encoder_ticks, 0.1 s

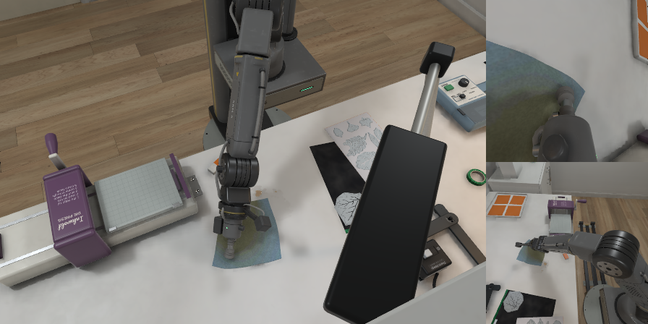R joints 28 43 -5 90 -23 -4 145, 645 -355 756, 66 -40 -63, 21 -71 67, 40. Torso joints 287. Base. Camera 908 -431 1535, -52 22 -83, 40 92 -1
2365,2538,1997,3076,1791,1998,3698,40,287,0,0,2048

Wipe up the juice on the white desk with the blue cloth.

2373,2570,2013,3023,1791,2014,3692,40,287,0,0,2048
